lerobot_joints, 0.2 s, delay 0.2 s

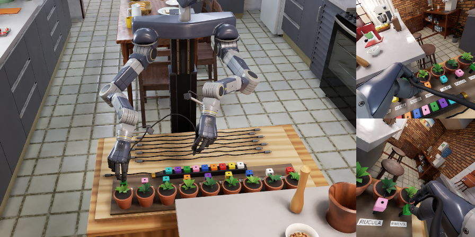R joints 34 69 -63 56 29 -56 40, 742 -326 130, 23 -5 -97, 92 -31 23, 8, tips 16 34 124, 24 56 127, 6 60 125, -10 39 63, -22 40 58. L joints 4 83 -62 49 54 -65 50, 705 -33 218, 2 -36 -93, -100 -3 -1, 0, tips 15 -38 125, 23 -47 124, 6 -54 127, -10 -42 58, -22 -41 52. Torso joints 625. Base. Camera 1816 -194 1125, -82 7 -56, 9 100 -2
{"right_j1.pos": 34.5, "right_j2.pos": 69.2, "right_j3.pos": -63.3, "right_j4.pos": 56.1, "right_j5.pos": 28.7, "right_j6.pos": -56.0, "right_j7.pos": 39.8, "right_grip.pos": 9, "right_thumb_x.pos": 16.3, "right_thumb_y.pos": 34.2, "right_thumb_z.pos": 124.2, "right_index_x.pos": 23.9, "right_index_y.pos": 55.6, "right_index_z.pos": 127.1, "right_middle_x.pos": 6.4, "right_middle_y.pos": 59.6, "right_middle_z.pos": 125.1, "right_ring_x.pos": -9.5, "right_ring_y.pos": 38.9, "right_ring_z.pos": 63.4, "right_little_x.pos": -21.6, "right_little_y.pos": 39.7, "right_little_z.pos": 57.9, "left_j1.pos": 4.4, "left_j2.pos": 82.8, "left_j3.pos": -62.4, "left_j4.pos": 49.4, "left_j5.pos": 53.8, "left_j6.pos": -64.9, "left_j7.pos": 49.7, "left_grip.pos": 0, "left_thumb_x.pos": 15.2, "left_thumb_y.pos": -38.4, "left_thumb_z.pos": 125.2, "left_index_x.pos": 23.4, "left_index_y.pos": -46.8, "left_index_z.pos": 124.4, "left_middle_x.pos": 5.9, "left_middle_y.pos": -54.1, "left_middle_z.pos": 126.8, "left_ring_x.pos": -10.1, "left_ring_y.pos": -42.4, "left_ring_z.pos": 57.7, "left_little_x.pos": -21.7, "left_little_y.pos": -41.4, "left_little_z.pos": 52.5, "t1.pos": 625.5, "forward.pos": 0.0, "left.pos": 0.0, "turn_left.pos": 0.0}

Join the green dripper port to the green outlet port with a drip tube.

{"right_j1.pos": 37.2, "right_j2.pos": 70.8, "right_j3.pos": -62.1, "right_j4.pos": 58.0, "right_j5.pos": 31.4, "right_j6.pos": -58.2, "right_j7.pos": 36.3, "right_grip.pos": 28, "right_thumb_x.pos": 14.4, "right_thumb_y.pos": 23.9, "right_thumb_z.pos": 124.2, "right_index_x.pos": 23.7, "right_index_y.pos": 69.1, "right_index_z.pos": 125.6, "right_middle_x.pos": 6.3, "right_middle_y.pos": 68.9, "right_middle_z.pos": 124.9, "right_ring_x.pos": -9.5, "right_ring_y.pos": 40.0, "right_ring_z.pos": 64.9, "right_little_x.pos": -20.7, "right_little_y.pos": 38.7, "right_little_z.pos": 60.0, "left_j1.pos": 7.4, "left_j2.pos": 81.5, "left_j3.pos": -68.7, "left_j4.pos": 62.9, "left_j5.pos": 45.2, "left_j6.pos": -63.9, "left_j7.pos": 59.8, "left_grip.pos": 0, "left_thumb_x.pos": 15.9, "left_thumb_y.pos": -48.5, "left_thumb_z.pos": 122.2, "left_index_x.pos": 22.3, "left_index_y.pos": -44.5, "left_index_z.pos": 123.1, "left_middle_x.pos": 5.5, "left_middle_y.pos": -47.0, "left_middle_z.pos": 123.4, "left_ring_x.pos": -10.2, "left_ring_y.pos": -42.6, "left_ring_z.pos": 57.5, "left_little_x.pos": -21.3, "left_little_y.pos": -41.4, "left_little_z.pos": 52.5, "t1.pos": 625.0, "forward.pos": -0.1, "left.pos": 0.0, "turn_left.pos": 0.0}
